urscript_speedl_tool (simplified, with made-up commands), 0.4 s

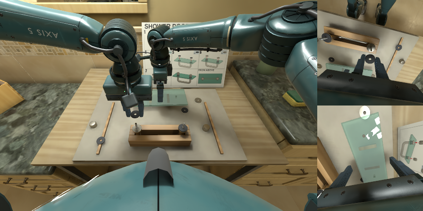R 4 366 422, 0 100 -1, -4 1 100, 110. L -72 307 250, 0 100 0, -100 0 0, 28. Base. Head 0 48. Camera 451, 0 74 67, 100 0 0

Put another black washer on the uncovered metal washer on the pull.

right: speedl(in_tool([0.001, 0.001, 0.057, 0.00, 0.00, 0.00]), a=5)
right: rq_move(1)
left: speedl(in_tool([0.043, 0.000, 0.045, 0.00, 0.00, 0.00]), a=5)
left: rq_move(200)
set_base([0.000, 0.000, 0.000])
set_head([0.00, 0.00])
